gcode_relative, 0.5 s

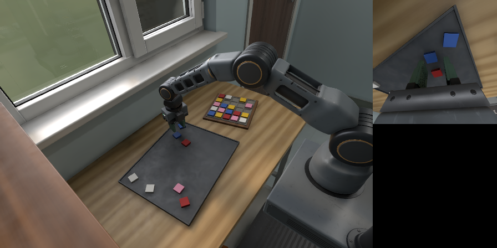R 632 97 64, 0 0 -100, -25 -97 0, 37. Base. Camera 106 545 689, 54 -51 -67, -75 -66 -9

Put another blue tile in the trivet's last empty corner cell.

G91 G1 X0.2 Y13.5 Z-15.5 A0.1 B0.1 C3.5 S37.2
